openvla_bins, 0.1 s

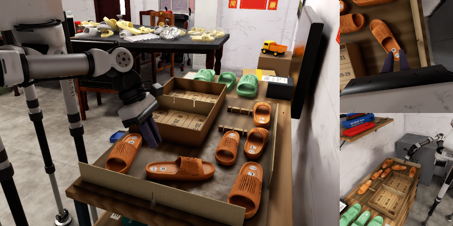R -40 74 696, 39 88 27, -37 42 -83, 16. Base. Camera 513, 0 -89 -46

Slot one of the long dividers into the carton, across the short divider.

118 136 115 128 128 129 37 128 128 128
